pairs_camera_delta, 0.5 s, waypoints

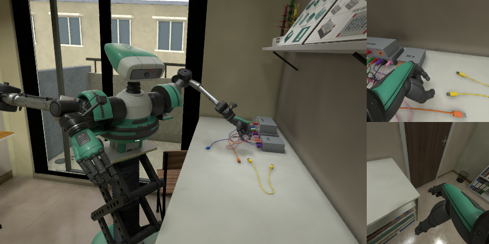R -216 139 720, 37 80 47, 44 29 -85, 96, tips 15 -12 123, 21 106 124, 4 106 125, -13 107 122, -28 104 102. L 352 89 1375, 17 95 -25, -93 6 -37, 15, tips 15 -26 124, 15 -68 126, 6 -44 74, -10 -40 66, -21 -39 59. Base. Camera 568, 5 -96 -29

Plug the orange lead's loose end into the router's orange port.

R: position x=+0 y=+0 z=+0 | L: position x=-52 y=+74 z=-52 rotation rx=-0.6 ry=+22.3 rz=+7.0 thumb thumb_x=-1 thumb_y=+0 thumb_z=+0 index index_x=+0 index_y=+0 index_z=+0 middle middle_x=+0 middle_y=+0 middle_z=-1 ring ring_x=+0 ring_y=+0 ring_z=+0 little little_x=+0 little_y=+0 little_z=+0 | base forward=+0 left=+0 turn_left=+0.0
